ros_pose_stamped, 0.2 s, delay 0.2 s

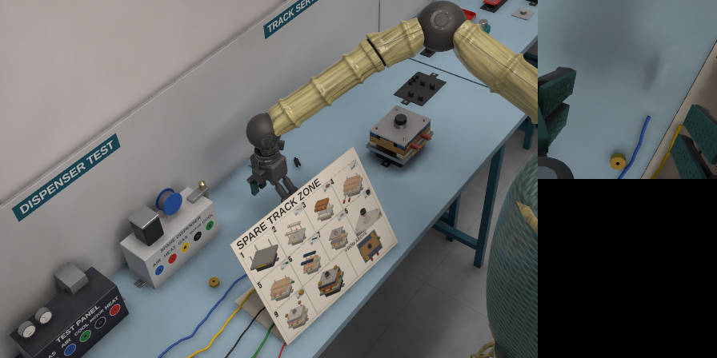R 727 268 121, -1 0 -100, -98 -18 1, 96. Base. Camera -333 953 1440, 60 -38 -70, -62 -78 -11
pose: {position: {x: 0.7269, y: 0.2678, z: 0.1207}, orientation: {x: 0.769, y: -0.639, z: -0.002, w: 0.004}}
gripper: {position: 0.0956}
base: {forward: 0.0000, left: 0.0000, turn_left: 0.000}

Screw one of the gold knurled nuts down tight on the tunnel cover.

pose: {position: {x: 0.7075, y: 0.3602, z: 0.1066}, orientation: {x: 0.769, y: -0.639, z: -0.002, w: 0.001}}
base: {forward: 0.0001, left: 0.0000, turn_left: 0.000}
